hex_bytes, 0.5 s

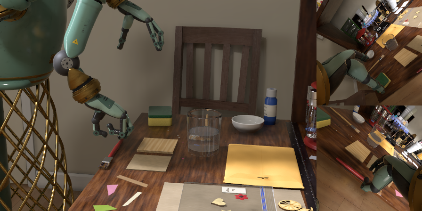R -105 358 1012, -5 99 16, 98 7 -17, 13, tips 14 22 90, 14 58 91, 5 37 63. L -48 175 1193, 0 100 0, -98 0 18, 81, tips 13 10 103, 18 -89 104, 3 -89 105. Camera 397, 0 27 96, 100 0 0

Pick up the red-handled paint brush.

7C38289C680581C7E2D7B8008008008008008008008008008047FD801800800800000800800800800800800800800800
